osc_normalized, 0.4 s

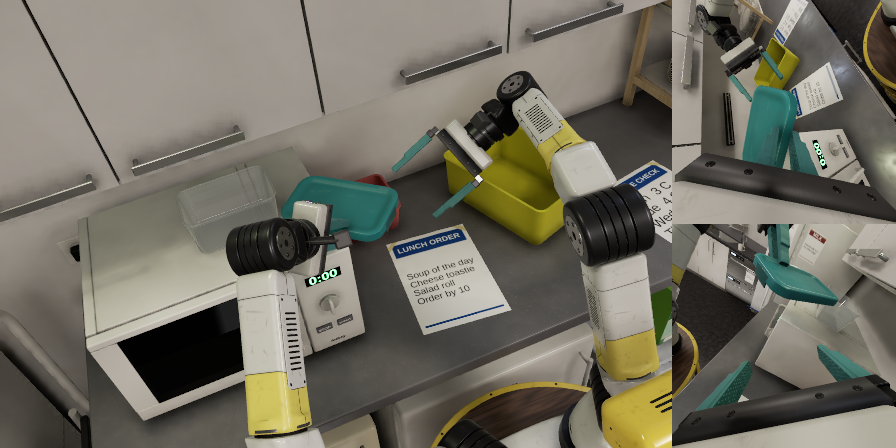R 524 40 344, 0 86 -51, 73 35 59, 110. L 419 236 416, 55 -54 -64, -47 44 -77, 19. Camera -303 395 1155, 70 -15 -70, -34 -93 -15

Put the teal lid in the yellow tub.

[-0.136, -0.441, 0.025, -0.123, -0.393, 0.191, -1.00, 0.061, -0.384, -0.094, -0.004, 0.002, -0.379, 0.79]
